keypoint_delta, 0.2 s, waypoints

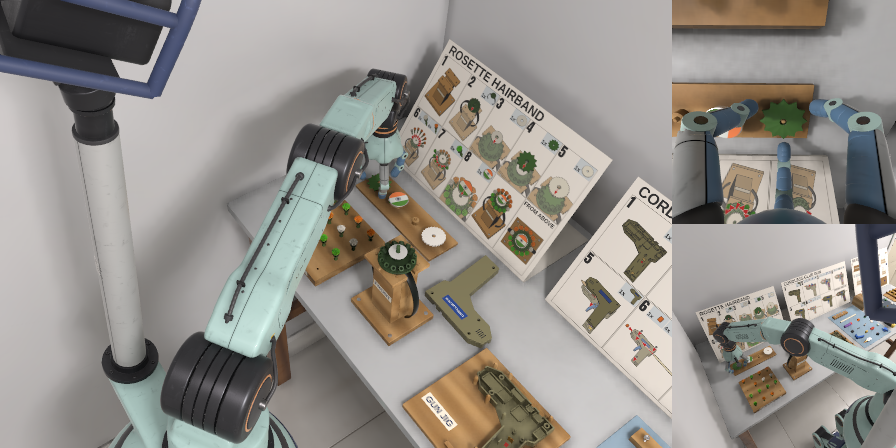R 94 1129 1083, 0 100 -1, -9 1 100, 66, tips 0 -42 146, 35 21 146, -35 20 146. Base. Camera 1959, 0 76 65, 100 0 0

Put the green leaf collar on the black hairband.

R500505500500500496500500504t500500500i500500500m500500500
